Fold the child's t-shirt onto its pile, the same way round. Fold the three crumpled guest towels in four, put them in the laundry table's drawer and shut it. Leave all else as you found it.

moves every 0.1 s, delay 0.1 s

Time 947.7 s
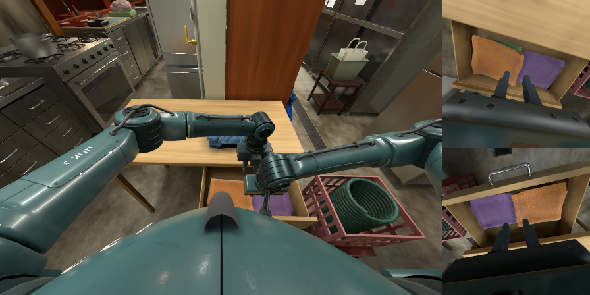C549 R533629303500598521400500500024e605557294 L530629326500600497600500501024e460560307 E500549

R500517501500500500495e498504501 L504516499500500499495
R500517502e496505501 L504517499
R500517502500500500494 L503518499500500500494
R500518501 L503519499
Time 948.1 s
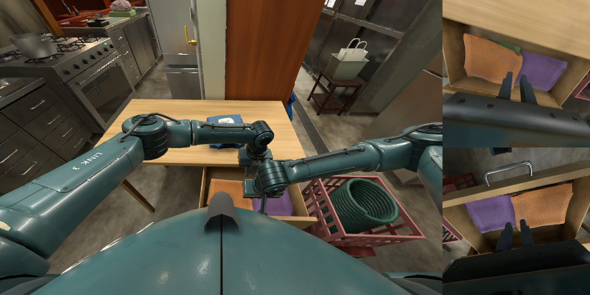C549 R533637304501598521400501500013e604561294 L532636325500600496600500501013e462565305 E500549

R500519501500500500496 L504518500500500500496
R500519500 L503518500
R500519501 L502519500
R501518501 L501519500
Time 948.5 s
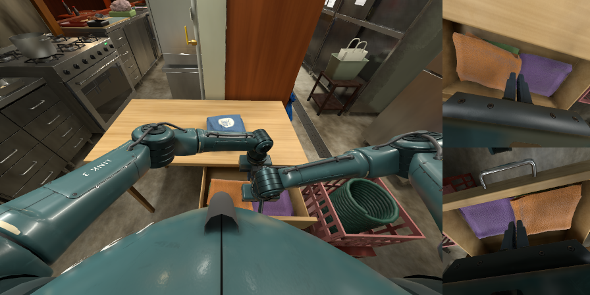C549 R533645304501598520400501500004e603566294 L533645325500600496600500501005e466569303 E500549

R501518500 L501518500
R500518500 L502517499
R500517500e496506500 L501517500
R500516500 L500517500
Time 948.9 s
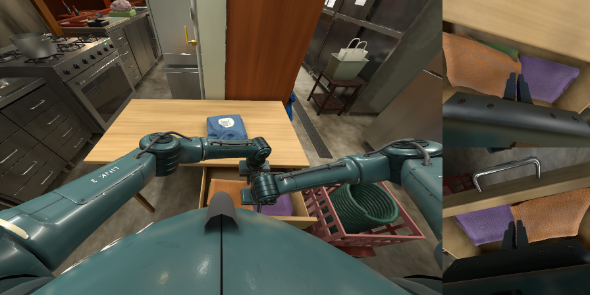C549 R533653304501598520400501500004e601569293 L534653325500600496600500501005e468573300 E500549

R500515500 L500515500
R500514500 L501514500
R501512500 L501512500500500500497
R501511500500499500497 L500511500
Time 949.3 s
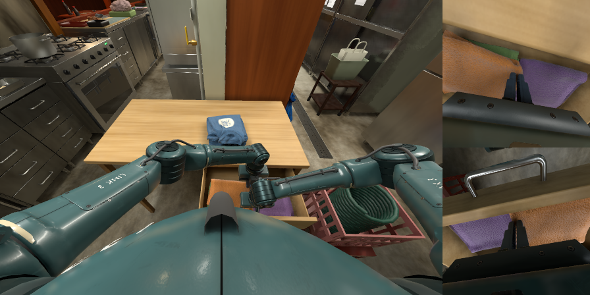C549 R533660305501598521400501500004e600573292 L534660325500600496600500501005e471577297 E500549

R500510500 L500510500500500500505
R500505500500500500505 L500506500500500499507
R500501499500500500507
R499500500 L500500501501500500497
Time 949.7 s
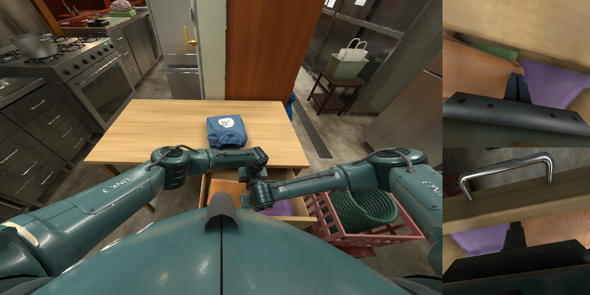C549 R534663305501598521400501499006e599574292 L534663325501600496600499501004e472578296 E500549

R500500500500500500497
R500500500 L500500500500500500507
R500500500500500500507
hold
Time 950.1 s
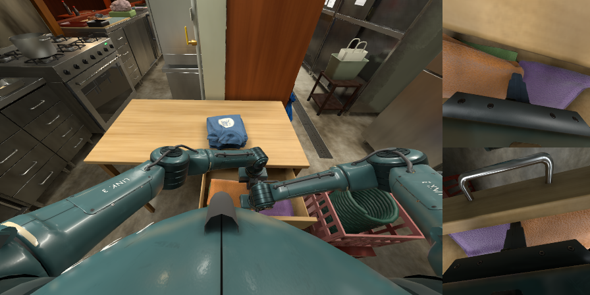C549 R534663305501598521400501499000e599574292 L534663325501600496600499501002e472578296 E500549

L500500500500500500497
R500500500500500500497
L500500500500500500505
R500500500500500500505 L500500500500500500507
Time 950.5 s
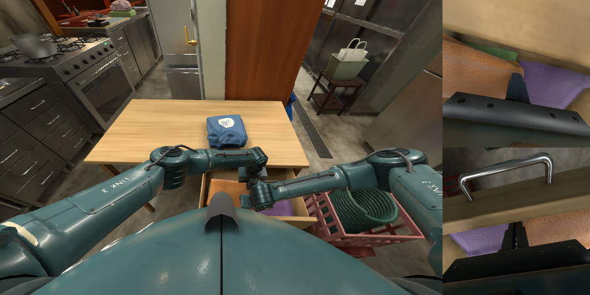C549 R534663305501598521400501499000e599574292 L534663325501600496600499501000e472578296 E500549

R500500500500500500507
L500500500500500500497
R500500500500500500497
L500500500500500500507
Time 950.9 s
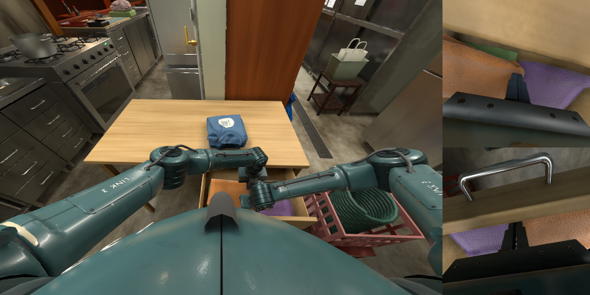C549 R533663305501598521400501499000e599574292 L534663325501600496600499501000e472578296 E500549

R500500500500500500507
hold
L500500500500500500497
R500500500500500500497
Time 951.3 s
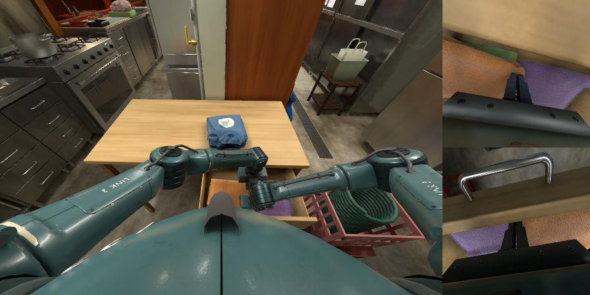C549 R533663305501598521400501499004e599574292 L534663325501600496600499501004e472578296 E500549

hold
R500500500500500500505 L500501500500500500507
hold
hold
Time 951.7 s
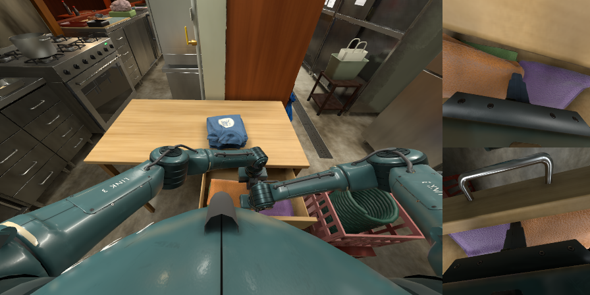C549 R533663305501598521400501499003e599574292 L534663325501600496600499501003e472578296 E500549

L500500500500500500497
hold
L500499500
R500495500 L500494500500500501507e499493504
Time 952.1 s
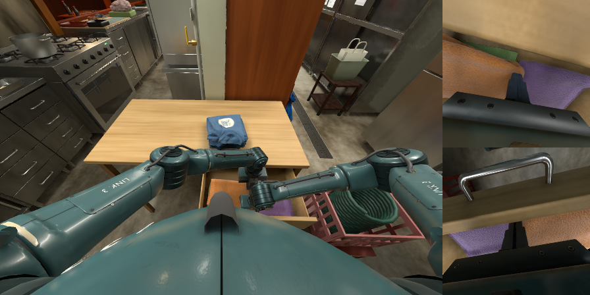C549 R534663305501598521400501499003e599574292 L534663325501600496600499501000e472578296 E500549

R500489500 L500488500
R500485500500501501500e503490503 L500483500
R500483500 L499480500500500500497
R500481499 L499477500500500500503
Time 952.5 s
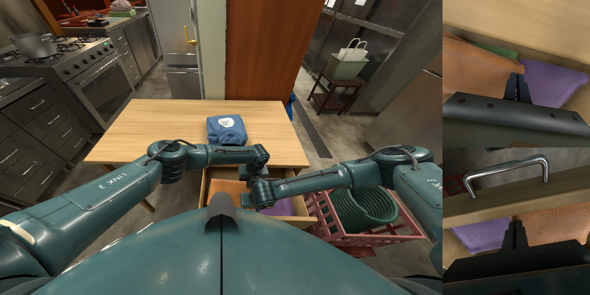C549 R533658304500598521400500500003e601570293 L534657325500600497600500501004e469574300 E500549

R500478499 L499476500
R500477498 L497475500500498500500
R501477498 L496474500500496500505
R502477497 L494474500499496501500
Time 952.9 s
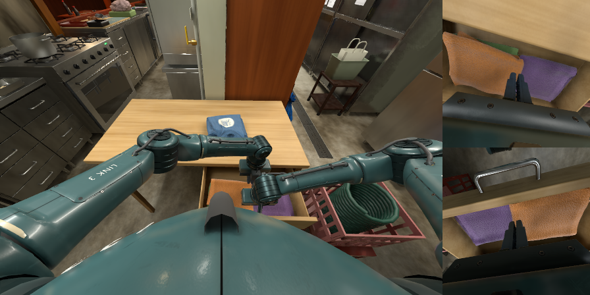C549 R533648304500598521400500500003e604566293 L533646325500600497600500503008e464568304 E500549

R503477496 L492474500499496501500
R503478495e506487500 L489476500500496500500e485483509
R503479495e505487500 L488477500500497500500e484485508
R504481494e506489499 L488479501500497500500e484489505
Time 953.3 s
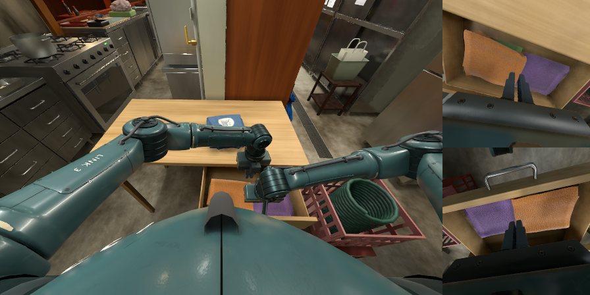C549 R535638302500598521400500500003e607560293 L529635325500600497600500509008e458562307 E500549

R504482494 L489481500499497500503e485491504
R504484495 L489484500499497500500e488491504
R503488496 L491487500500497500500
R502493498 L494492500
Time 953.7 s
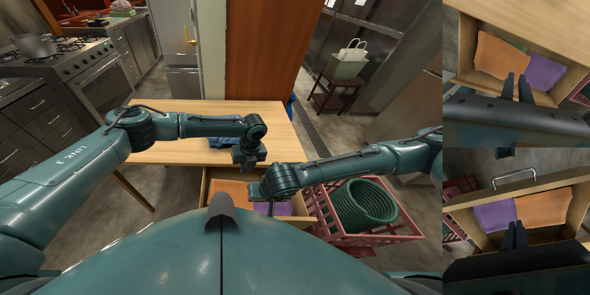C549 R536630299500598521400500500003e609557291 L524627325500600496599500514011e452558309 E500549

hold
L500500500
hold
R500500499 L499500500500500501503
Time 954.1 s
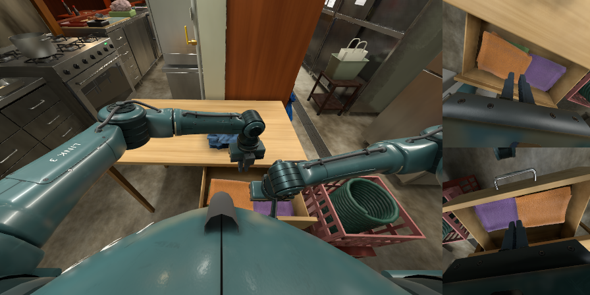C549 R537629299500598521400500500003e610556291 L523625325500600497599500514011e451557309 E500549

R503500496 L494498499500497501500
R506500492499500500500 L487495499500493500504
R508501489498500500500 L482492499501490500500
R510502488497500500495 L479491498501489500504
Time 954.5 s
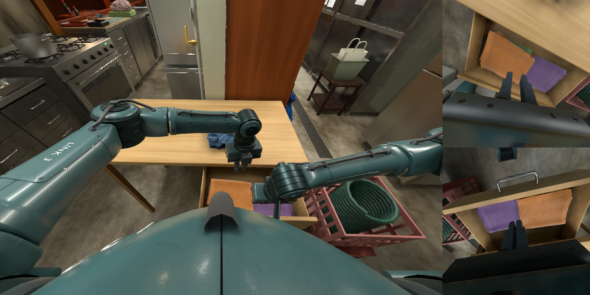C549 R539629296500598519400500500003e612556289 L518623325500600497597501524017e446556309 E500549

R511502487497500500500 L477491498501488500500
R512503487497500500500 L475491498500487501505
R512504486497500500500 L473491498500486501500
R512505486497500500500 L472491498501485500505
